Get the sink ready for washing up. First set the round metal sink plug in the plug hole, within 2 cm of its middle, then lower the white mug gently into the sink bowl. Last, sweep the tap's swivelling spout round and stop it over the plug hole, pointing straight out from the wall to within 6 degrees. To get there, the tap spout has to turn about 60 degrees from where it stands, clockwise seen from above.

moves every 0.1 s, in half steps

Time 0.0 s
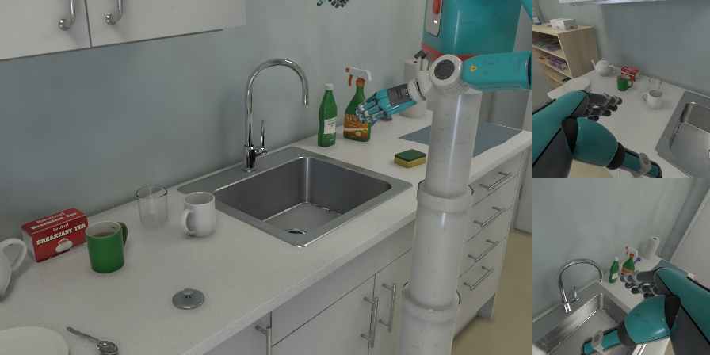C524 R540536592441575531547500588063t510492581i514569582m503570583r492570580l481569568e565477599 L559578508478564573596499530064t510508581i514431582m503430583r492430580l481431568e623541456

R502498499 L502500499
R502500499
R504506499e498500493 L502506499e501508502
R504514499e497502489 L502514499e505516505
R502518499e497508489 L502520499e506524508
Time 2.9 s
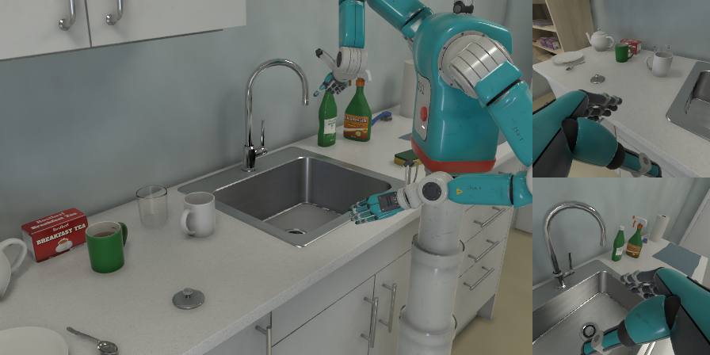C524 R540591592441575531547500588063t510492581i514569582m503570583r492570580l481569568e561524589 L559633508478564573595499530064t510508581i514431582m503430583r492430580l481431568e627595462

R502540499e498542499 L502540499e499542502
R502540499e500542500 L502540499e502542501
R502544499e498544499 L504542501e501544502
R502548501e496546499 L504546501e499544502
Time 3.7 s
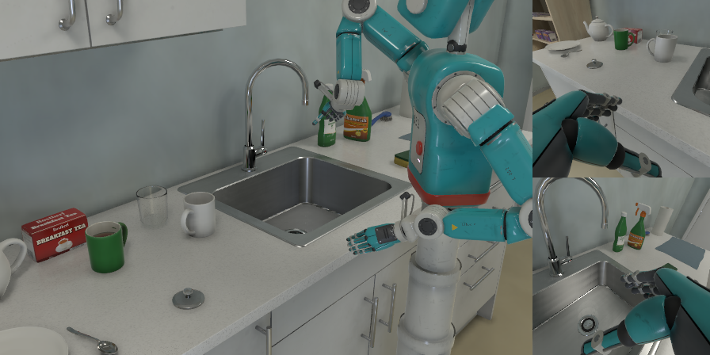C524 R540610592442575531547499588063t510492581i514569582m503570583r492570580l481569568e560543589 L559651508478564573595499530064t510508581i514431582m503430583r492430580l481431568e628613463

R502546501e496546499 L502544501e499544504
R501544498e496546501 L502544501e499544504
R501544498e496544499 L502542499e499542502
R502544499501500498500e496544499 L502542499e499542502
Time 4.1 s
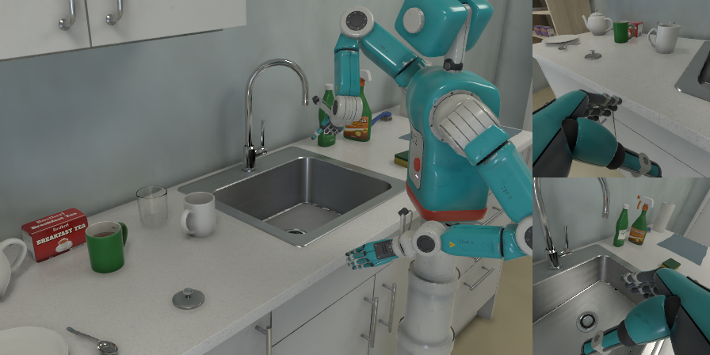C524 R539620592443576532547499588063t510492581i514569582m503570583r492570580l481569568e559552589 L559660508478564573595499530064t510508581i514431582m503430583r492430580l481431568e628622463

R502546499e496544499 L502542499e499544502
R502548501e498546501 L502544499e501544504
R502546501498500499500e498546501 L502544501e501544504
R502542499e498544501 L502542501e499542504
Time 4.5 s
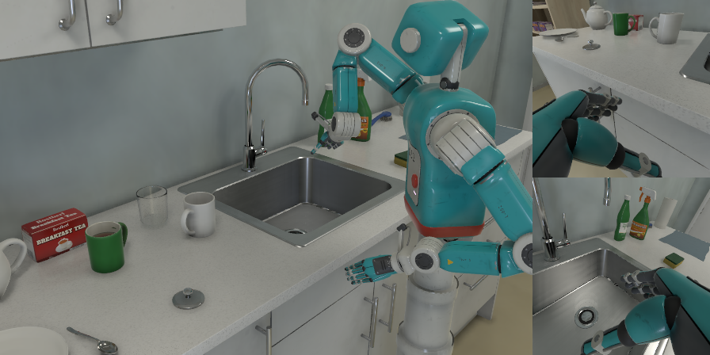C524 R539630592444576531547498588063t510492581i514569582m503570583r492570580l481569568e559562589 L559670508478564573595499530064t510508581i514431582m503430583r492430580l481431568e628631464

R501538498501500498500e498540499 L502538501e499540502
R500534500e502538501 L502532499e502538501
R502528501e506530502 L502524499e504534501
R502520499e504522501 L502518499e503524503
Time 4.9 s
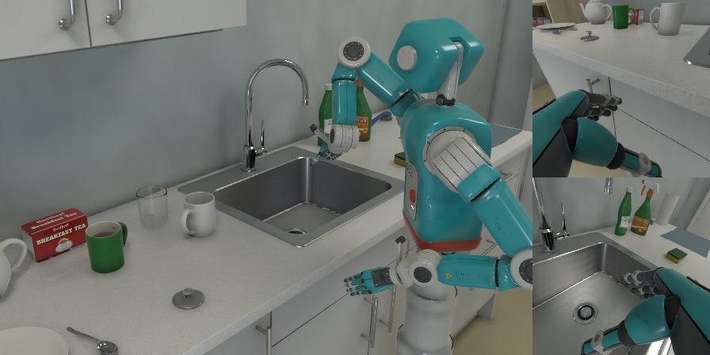C524 R539637592444577531547498588063t510492581i514569582m503570583r492570580l481569568e559569589 L559677508478564573595499530064t510508581i514431582m503430583r492430580l481431568e629639464

R502512499e500514500 L502512501e501514504
hold
hold
hold
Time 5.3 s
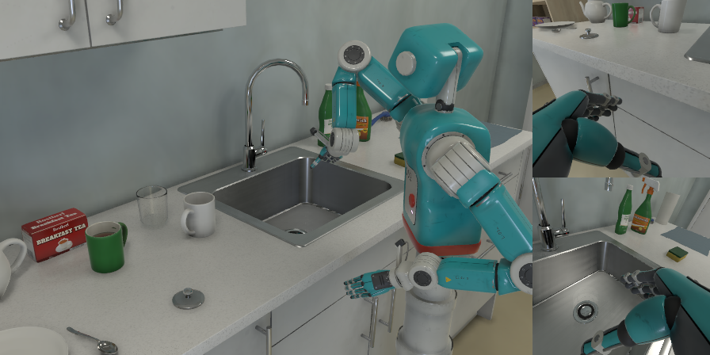C524 R539639592444577531547498588063t510492581i514569582m503570583r492570580l481569568e559571590 L559678509478565573595499530064t510508581i514431582m503430583r492430580l481431568e629641465

R502504499 L502504499
R501518498e498518499 L502518499e502518509
R500536500e496536499 L502536499e505536514
R500548500501500498500e494548498 L502546501e505546514
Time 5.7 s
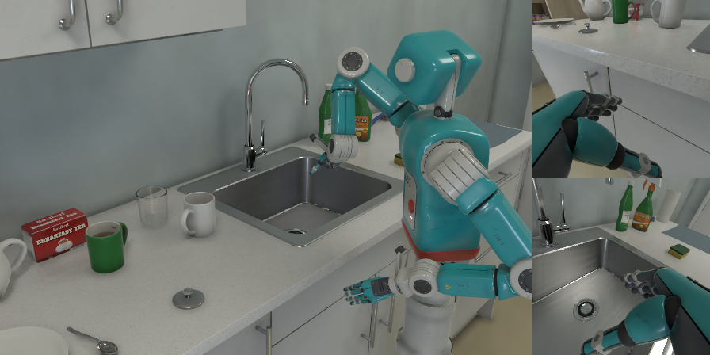C524 R539644592444577531547498588063t510492581i514569582m503570583r492570580l481569568e558575589 L559683508478564573596499530064t510508581i514431582m503430583r492430580l481431568e630644466

R500548500e492548498 L500546500e501546511
R501544498e496544501 L501542498e504542509
R502530499e501532502 L502528499e504532509
Le504516507
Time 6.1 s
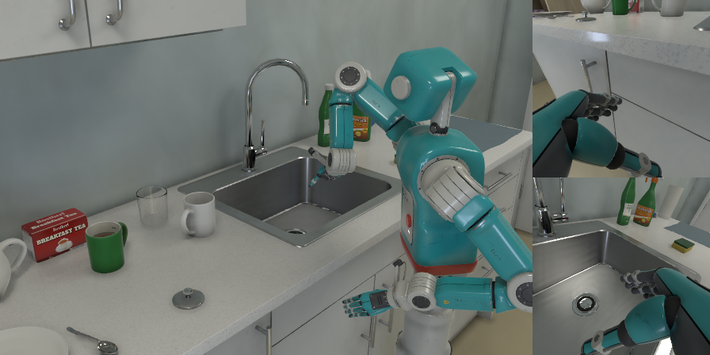C524 R539652592445577531547497588063t510492581i514569582m503570583r492570580l481569568e558584589 L559691508478565573595499530064t510508581i514431582m503430583r492430580l481431568e631653468

R502500501
hold
hold
hold
L482478497501496504500
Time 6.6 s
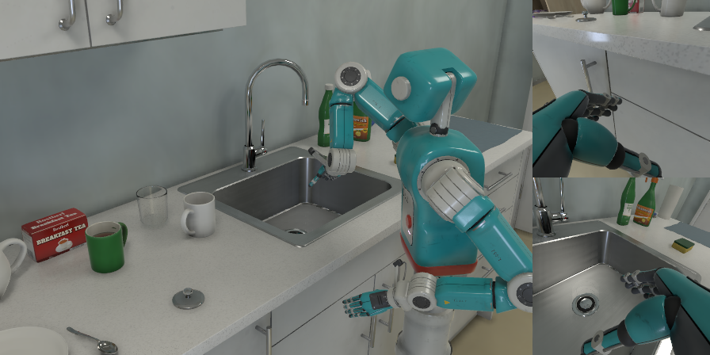C524 R539652592445577532547497588063t510492581i514569582m503570583r492570580l481569568e558584590 L559691508478565573595499530064t510508581i514431582m503430583r492430580l481431568e631653469

L460456496502492507500
R502500499 L439436496504488509500
L429426494505484512500
L422422492507482514500e443544528
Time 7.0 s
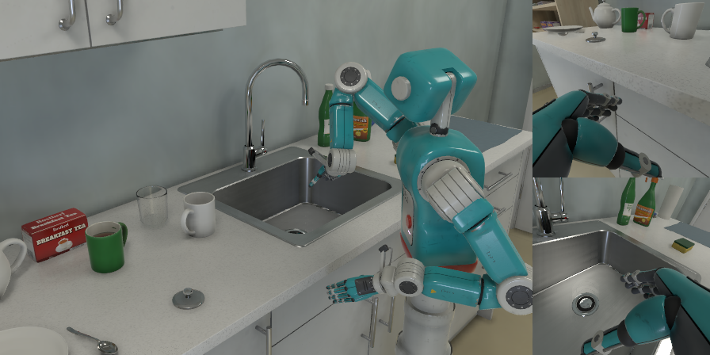C524 R539652592445577532547497588063t510492581i514569582m503570583r492570580l481569568e558584589 L547679508468561573593504537064t510508581i514431582m503430583r492430580l481431568e626659474

L417426486507482514500e424546515
L412432481507482514500e407540500
L409440476507482514500e399532498
L405450469505482514500e397520489
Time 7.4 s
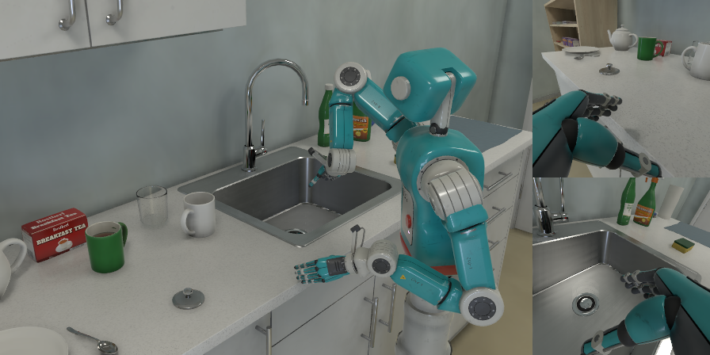C524 R538652592445577532547497588063t510492581i514569582m503570583r492570580l481569568e558584589 L528664504453554570586511549064t510508581i514431582m503430583r492430580l481431568e608667476

L404458462505482514500e401510492
L402468457506482516500e409502499
L403478454506482516500e417496503
L406488450505482514500e423490502
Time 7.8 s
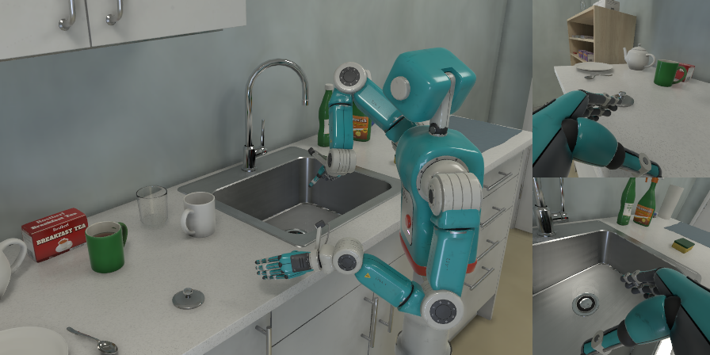C524 R539652592445577532547497588063t510492581i514569582m503570583r492570580l481569568e558584590 L506657496440546565578517560064t510508581i514431582m503430583r492430580l481431568e589668474

L412496450505484512500
L429502456504486509500
L447504465502490507500
L472504480501494504500
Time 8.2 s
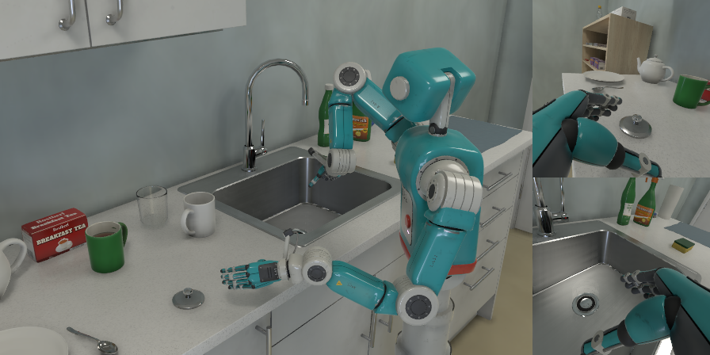C524 R538652592445577532547497588063t510492581i514569582m503570583r492570580l481569568e558584590 L490657487431539560571520568064t510508581i514431582m503430583r492430580l481431568e578665474

hold
hold
hold
hold
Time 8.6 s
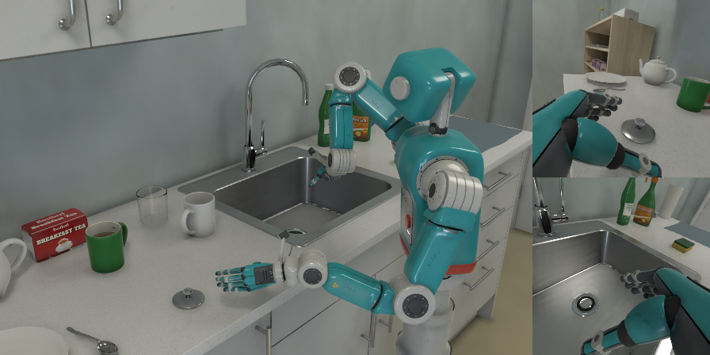C524 R539652592445577532547497588063t510492581i514569582m503570583r492570580l481569568e558584590 L489657486430539560570521569064t510508581i514431582m503430583r492430580l481431568e577665475

hold
L504498499
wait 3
L476506506
L447514513e450480503
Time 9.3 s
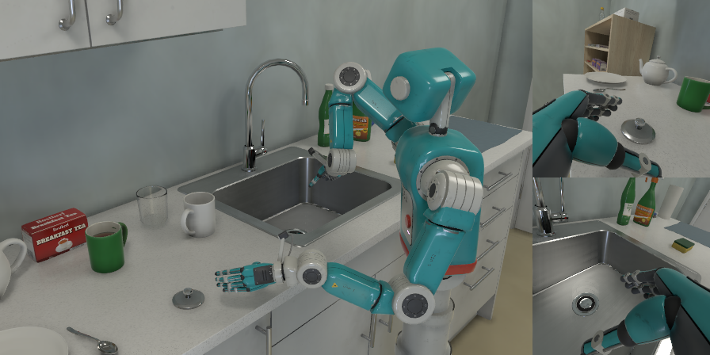C524 R539652592445577532547497588063t510492581i514569582m503570583r492570580l481569568e558584590 L487658486430539559570521569064t510508581i514431582m503430583r492430580l481431568e575664475

L429520518e433468509
L425522519e429460518
L435522518
L453524512
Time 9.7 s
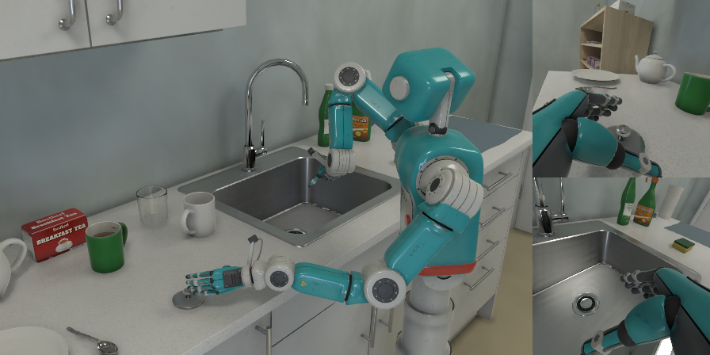C524 R538652592445577532547497588063t510492581i514569582m503570583r492570580l481569568e558584590 L471662490430539560570521569064t510508581i514431582m503430583r492430580l481431568e562657478

L476526506
L493528502499500502500
L506518508499504502500
L512506516500510500500
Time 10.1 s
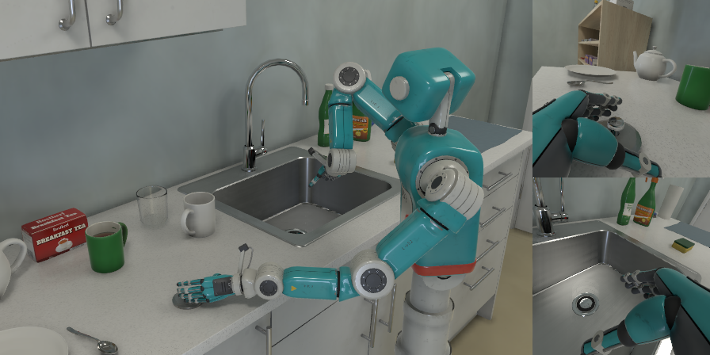C524 R539652592445577532547497588063t510492581i514569582m503570583r492570580l481569568e558584590 L468668492430538560570521568064t510508581i514431582m503430583r492430580l481431568e558654480

L516498519500520500500
L520498520500528500500
L522498518500530500500
L525500521501528498500
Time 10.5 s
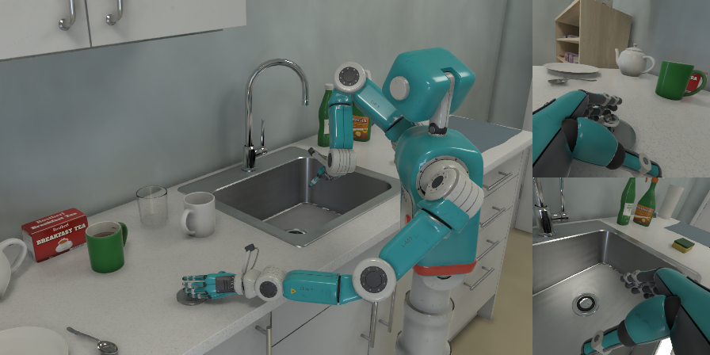C524 R539652592445577532547497588063t510492581i514569582m503570583r492570580l481569568e558584590 L471668497442538571581522555064t510508581i514431582m503430583r492429580l481431568e558652471

L534500530501518498500
L543498540500510500500
L547498548
L545498547
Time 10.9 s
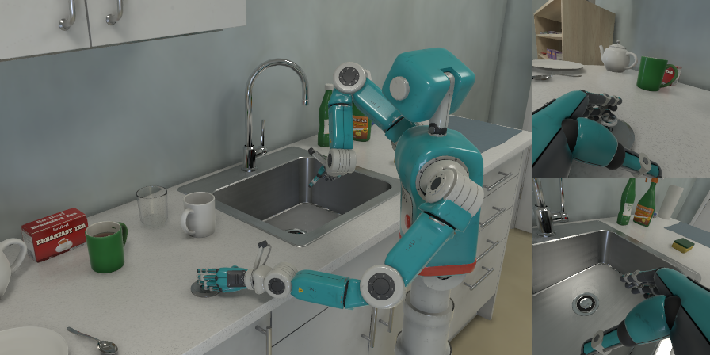C524 R539652592445577532547497588063t510492581i514569582m503570583r492570580l481569568e558584590 L479668504449539577586521547064t510508581i514431582m503430583r492429580l481431568e563656470

L539498539
L532494529
L520472509
L513446489
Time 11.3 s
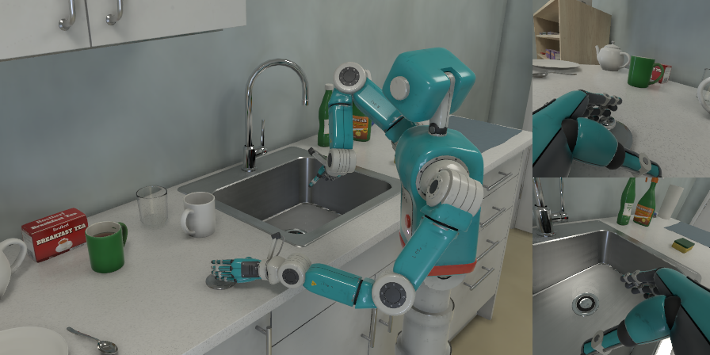C524 R539652592445577531547497588063t510492581i514569582m503570583r492570580l481569568e558584590 L485666510449539576586521547064t510508581i514431582m503430583r492429580l481431568e569661475

L521422477
L531412467502498501500
L537420448502486501500
L533436428500474500500
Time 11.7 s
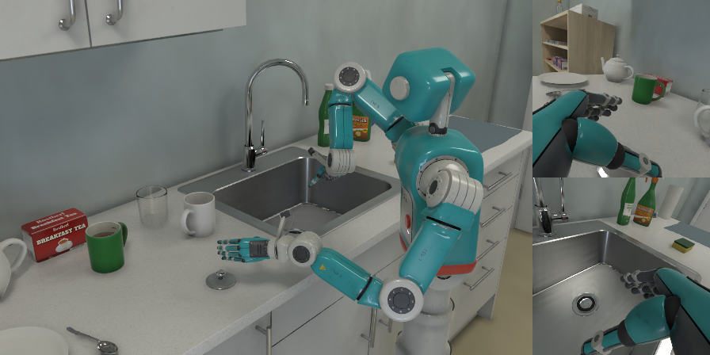C524 R539652592445577532547497588063t510492581i514569582m503570583r492570580l481569568e558584590 L490650503446538575584521550064t510508581i514431582m503430583r492430580l481431568e571660469

L530450411500466500500
L526458401500464500500
L525462399500464500500
L523464405500466500500
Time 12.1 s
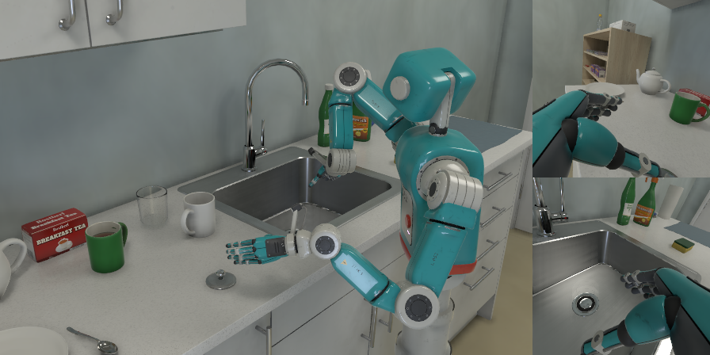C524 R539652592445577532547497588063t510492581i514569582m503570583r492570580l481569568e558584590 L495640483429539559569521570064t510508581i514431582m503430583r492430580l481431568e576661464

L519470422500472500500
L513478441500478500500
L509488467
L505494489499496502500
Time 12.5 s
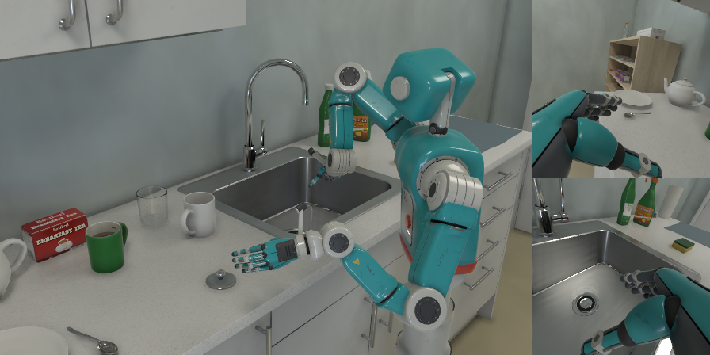C524 R539652592445577532547497588063t510492581i514569582m503570583r492570580l481569568e558584590 L497636470421539547557521580064t510508581i514431582m503430583r492430580l481431568e577660461

hold
hold
hold
R502498501500502500500
R501496504498506506500
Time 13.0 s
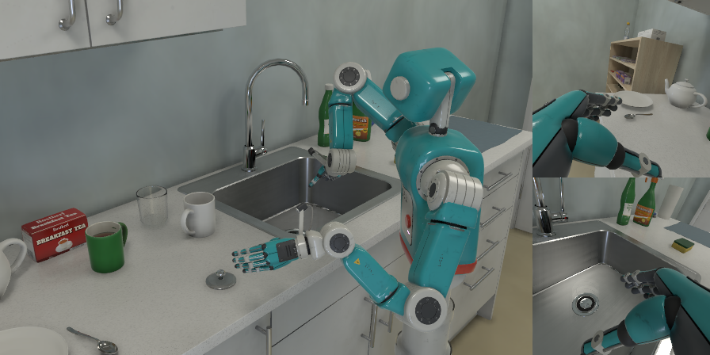C524 R539652592445577532547497588063t510492581i514569582m503570583r492570580l481569568e558584590 L497635470420538546557521580064t510508581i514431582m503430583r492430580l481431568e577660461

R496490514493514517500
R492486523490526528500
R491480533487538540500
R491476543482548551500
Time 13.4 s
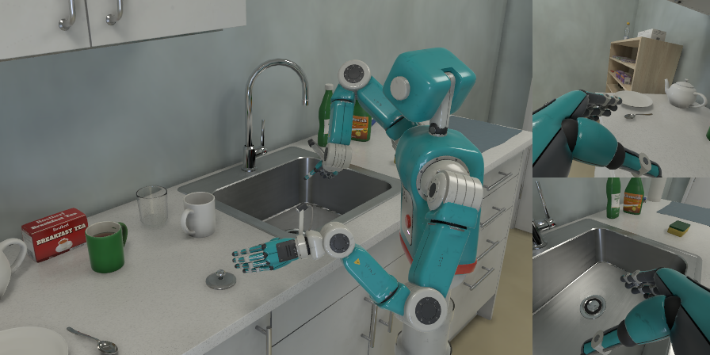C524 R536649596437568538561513578063t510492581i514569582m503570583r492570580l481569568e562583594 L497635470420538546557521580064t510508581i514431582m503430583r492430580l481431568e577660461

R491476551477558562500
R495478559473568571500
R500482562469576579500
R503490561464584581500
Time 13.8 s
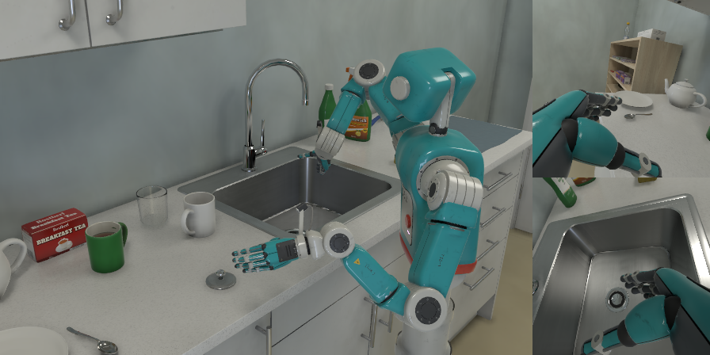C524 R535644609432544559571559538063t510492581i514569582m503570583r492570580l481569568e575587605 L497635470420538546557521580064t510508581i514431582m503430583r492430580l481431568e577660461

R504504557457590584500
R504520549451594584500 L502500499
R500536533445596583500e542582536
R487548511440598579500e524596527
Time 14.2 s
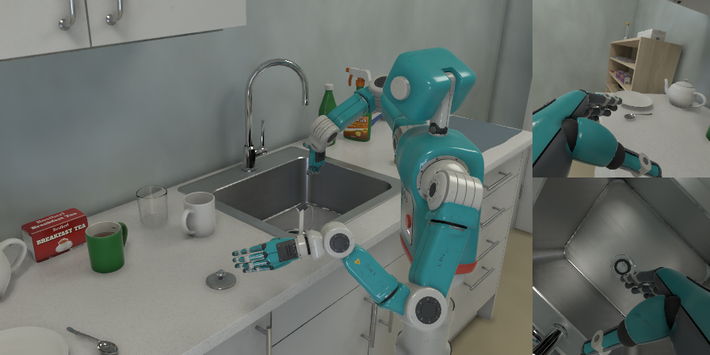C524 R535648620460535584525593473063t510492581i514569582m503570583r492570580l481569568e586600614 L497635470420538546557521580064t510508581i514431582m503430583r492430580l481431568e577660461

R471558484434596571500e504606518
R451560458429592564500e482610504
R430554428425584557500e460608487
R413540400423576548500e437598471
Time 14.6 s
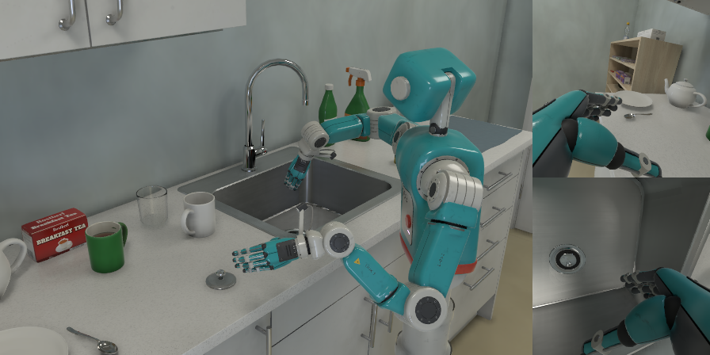C524 R525661612493567574453563438063t510492581i514569582m503570583r492570580l481569568e584622615 L497635470420538546557521580064t510508581i514431582m503430583r492430580l481431568e577660461

R401520374423568540500e420576458
R394494354425558532500e409552447
R395468340431548527500e400530434
R406446332436538522500e402510426
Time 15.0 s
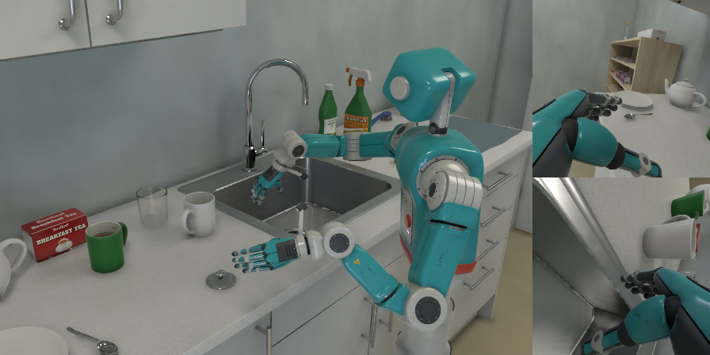C524 R503662582497595532417515447063t510492581i514569582m503570583r492570580l481569568e565633604 L497636470420538546557521580064t510508581i514431582m503430583r492430580l481431568e577660461

R421428330443530518500e406488419
R436414334450526516500e415472415
R455406341457520515500e427458417
R470406354463516515500e442450421
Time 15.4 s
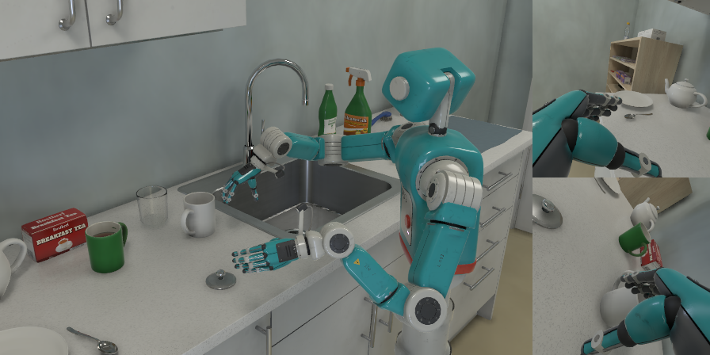C524 R488645546489599497408488464063t510492581i514569582m503570583r492570580l481569568e548628588 L497636470420538546557521580064t510508581i514431582m503430583r492430580l481431568e578660461

R485410368468512512500e456446424
R497418385474510512500e467448429
R505428402479508511500e478450441
R508440422483506510500e487458449
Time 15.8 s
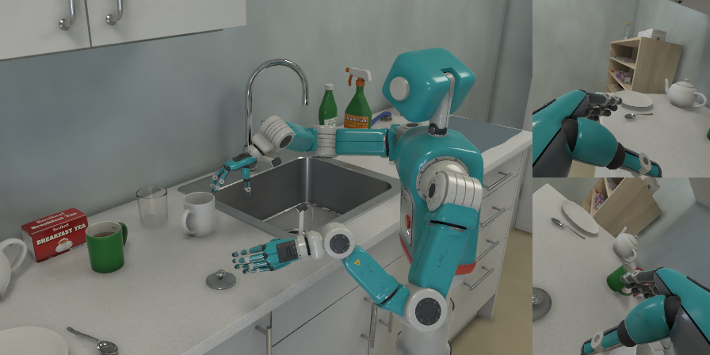C524 R486628520480596479407475475063t510492581i514569582m503570583r492570580l481569568e540617574 L497636469420538546557521580064t510508581i514431582m503430583r492430580l481431568e578660461

R511452441487506509500e492468459
R511464457490504506500e497478470
R509478473493502504500e497484479
Re499494489
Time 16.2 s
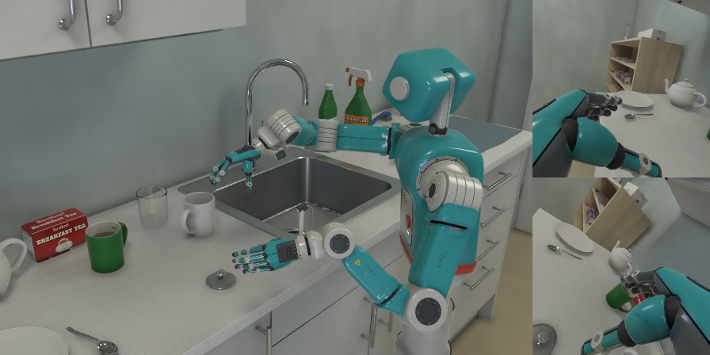C524 R487620510474593473407469480063t510492581i514569582m503570583r492570580l481569568e539611567 L497636469420538546557521580064t510508581i514431582m503430583r492430580l481431568e578660461

hold
R503498503
hold
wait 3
R505498505
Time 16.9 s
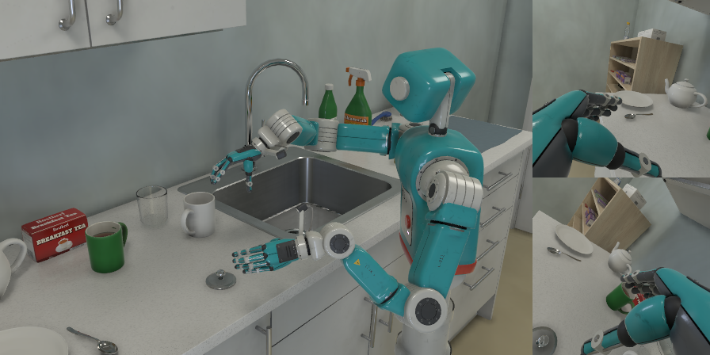C524 R487620510474593473407468480063t510492581i514569582m503570583r492570580l481569568e539611567 L497636469420538546557521580064t510508581i514431582m503430583r492430580l481431568e578660461

R507498506
hold
hold
R504504501t500501500i500499500m500499500r500499500l500499500
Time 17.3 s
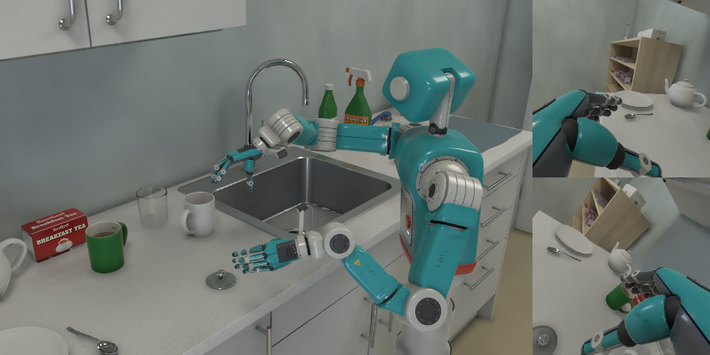C524 R488620510474593473407468480063t510492581i514569582m503570583r492570580l481569568e539611568 L497636469420538546557521580064t510508581i514431582m503430583r492430580l481431568e578660461

R504528501t500512501i500488501m500488500r500488500l500491504
R504556501t500513501i500486501
R504582499t500513500i500488500m500488500r500489500l500492503
R507598498t500510500i500491500m500490500r500490500l500491501
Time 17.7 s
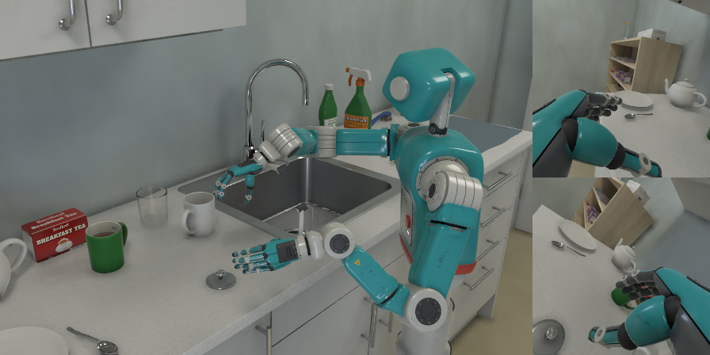C524 R488630510474593473407468480043t510504582i514556583m503558583r492559580l481560571e540618569 L497636469420538546557521580064t510508581i514431582m503430583r492430580l481431568e578660461

R507604498t500511500i500496500m500496500r500494500
R506598500t500504500i500496500m500496500l500495500
R504580499t501515497i500493499m500496499r500498500
R504560499t500498500i500499500m500497500
